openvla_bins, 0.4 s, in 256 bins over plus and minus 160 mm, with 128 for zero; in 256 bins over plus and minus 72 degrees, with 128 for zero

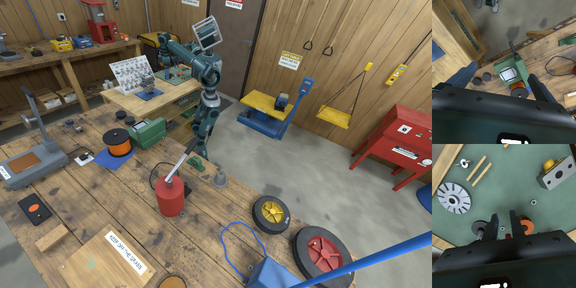R -499 -976 2280, -13 71 69, 88 -23 40, 25. L -327 -468 1199, -12 71 69, 25 70 -67, 110. Base. Camera 1887, 12 -71 -69

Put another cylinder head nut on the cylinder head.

174 121 157 128 128 128 58 128 128 128 128 128 128 255 128 128 128
